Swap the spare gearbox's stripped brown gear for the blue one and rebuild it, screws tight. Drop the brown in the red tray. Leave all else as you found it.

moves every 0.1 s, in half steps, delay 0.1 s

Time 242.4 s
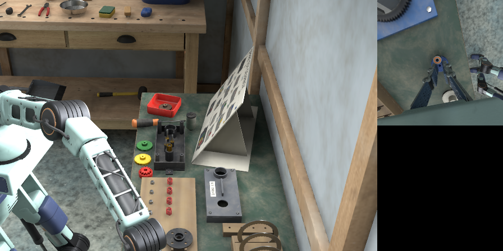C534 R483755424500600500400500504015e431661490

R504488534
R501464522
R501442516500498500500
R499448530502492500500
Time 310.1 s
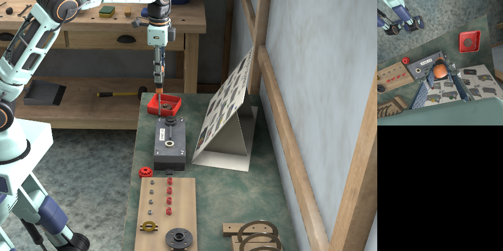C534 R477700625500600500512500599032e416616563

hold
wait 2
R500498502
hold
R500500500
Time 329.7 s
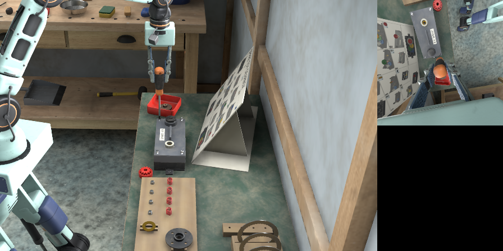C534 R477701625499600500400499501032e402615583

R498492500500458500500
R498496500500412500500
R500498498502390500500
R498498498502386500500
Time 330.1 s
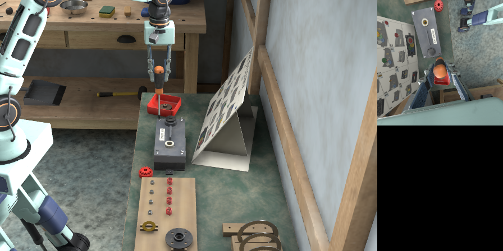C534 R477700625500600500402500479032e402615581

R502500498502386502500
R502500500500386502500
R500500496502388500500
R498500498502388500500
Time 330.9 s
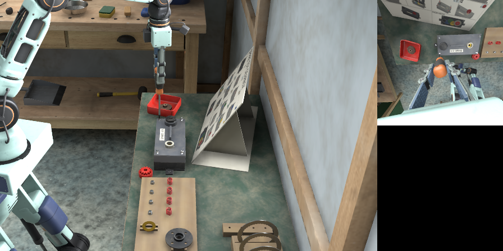C534 R477700624500600500535500406032e407614573

R500500500502386500500
R500500500502388500500
R502500498502386500500
R500500498502386500500
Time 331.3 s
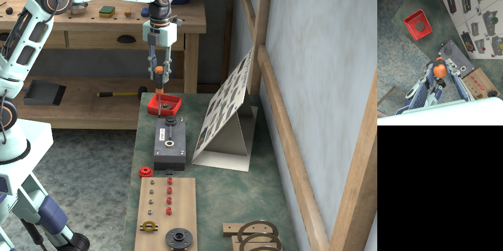C534 R478700624500600500594500465032e410614570

R500500502500386500500
R502500504500386500500e512506495
R502500504500386502500
R502500500502386502500
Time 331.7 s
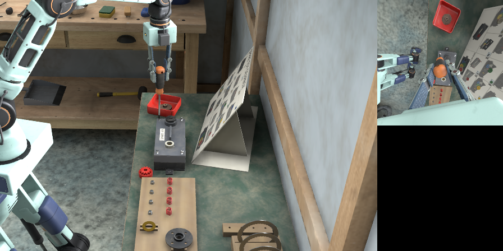C534 R478700624500600500588500548032e412615567

R500500500502388500500
R498502502502396500500
R498500504500434500500
R500500500500476500500
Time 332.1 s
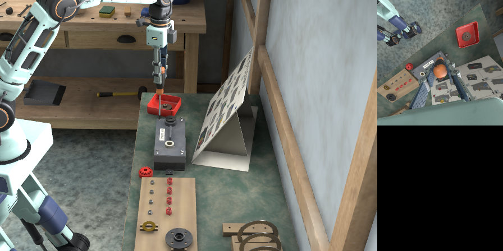C534 R478701624500600500523500597032e415616564

hold
hold
R500504500500500500500
R500510500500504500500
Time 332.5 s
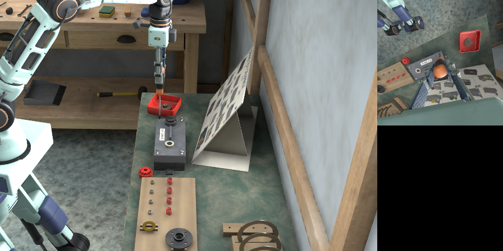C534 R478701624500600500513500599032e416616564

R500510498500524500500
R500508498500550500500
R500508500498582500500
R500508500498608500500
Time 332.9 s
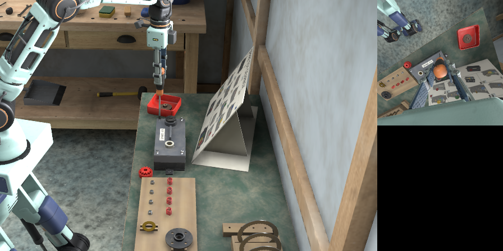C534 R478701624500600501531499595032e415616564

R500508500498620500500
R500508500498620500500
R500508500498622500500
R500508500498622500500
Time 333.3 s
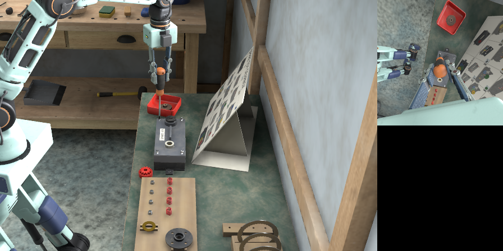C534 R478701624500600500591500541032e412615568

R500508500498622500500
R498508500498620500500
R496508502498620498500
R494508498500622498500
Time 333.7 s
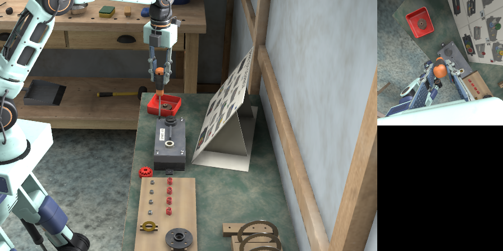C534 R478701624499600500589500454032e410615571

R498508498500620500500
R498508500500620500500
R502508504498620502500
R498508504498622500500
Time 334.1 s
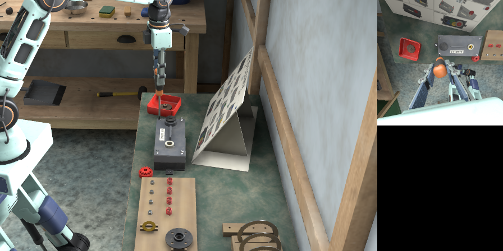C534 R477702624500600500519500402032e407614574

R500508504498620500500
R496508500500622498500e485500523
R500508500500622500500e485502525
R500508504498620500500e489504523
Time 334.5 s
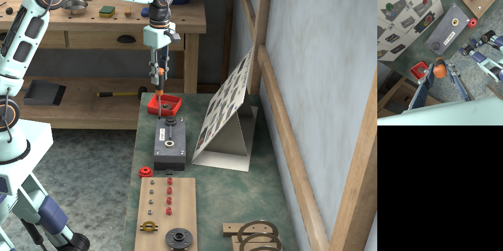C534 R477702624500600500435500424032e404615578

R500508504498622500500e491504522
R502508502498614500500
R500500500500572500500
R500492500500518500500
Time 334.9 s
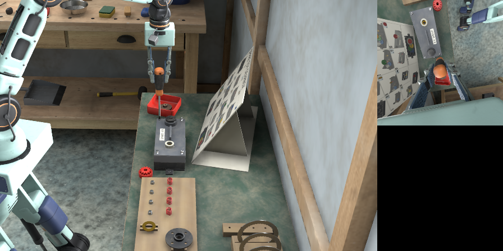C534 R477702624500600500400500501032e402615583

R496492500500456498500
R500494502500412500500
R500498500500392500500
R502500496502388502500
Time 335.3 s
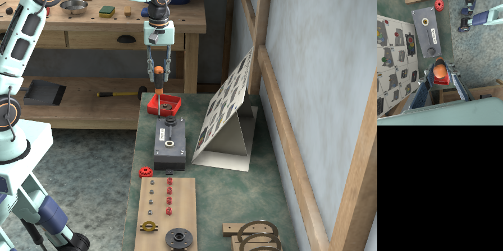C534 R477700625500600500403500478032e402615581

R498500496502384500500
R500500498502388500500
R498500500500386500500
R504498500500386502500
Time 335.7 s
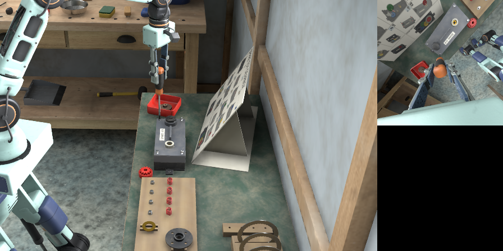C534 R477701624500600500453500412032e404614577

R504500500500386502500
R500500498502388500500
R500500498502386500500
R500498498502386500500
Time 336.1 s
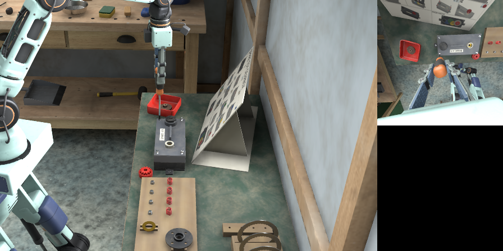C534 R477701624500600500535500406032e407614574

R504500502500388502500
R500500502500388500500
R500500500502388500500
R500500500502386500500
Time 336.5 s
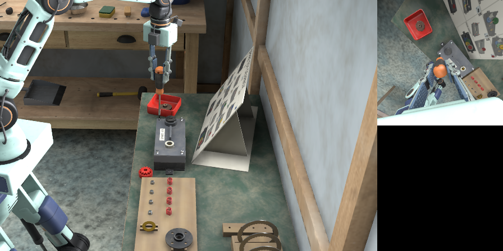C534 R478701624500600500594500465032e410615571

R500500502500386500500
R500500504500386500500e510504494
R504500502502384502500
R504500500502386502500
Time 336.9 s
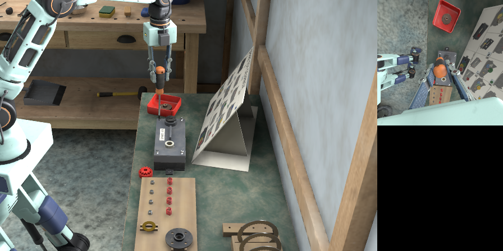C534 R478701624500600500592500538032e412615568

R500502500502388500500
R496502504500394500500
R498500502500434500500
R500500500500476500500
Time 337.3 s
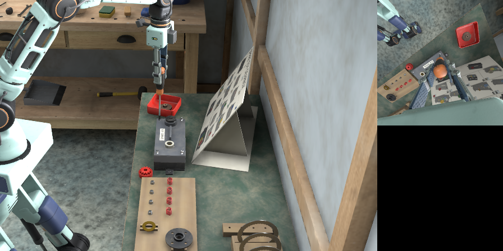C534 R478701625500600500523500597032e415616565

hold
hold
R500504500
R500510500500504500500
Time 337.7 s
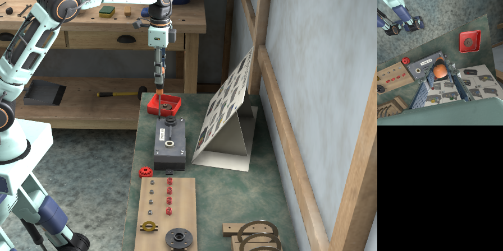C534 R478701625500600500513500599032e416616564

R500510500500524500500
R500508498500550500500
R500508498500580500500
R502508500498602500500
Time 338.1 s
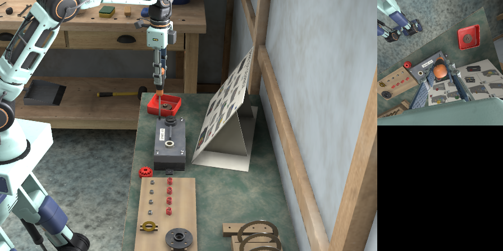C534 R478702624500600500531500595032e415616565

R500508500498610500500
R500508500498612500500
R500508498500610500500
R500508498500604500500
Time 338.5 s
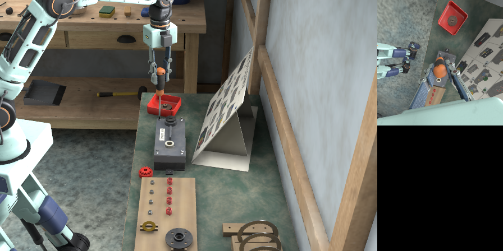C534 R478702624500600500589500545032e413615568

R500508500498594500500
R498508502498586500500
R500508502498572500500
R500508498500564500500
